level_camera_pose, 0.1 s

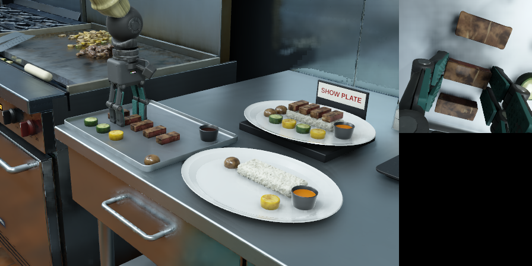R -174 435 1217, 0 100 0, -75 0 -66, 54. Camera 458, 1 37 93, 100 -2 0
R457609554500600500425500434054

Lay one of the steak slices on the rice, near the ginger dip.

R456606554500600500425501434052
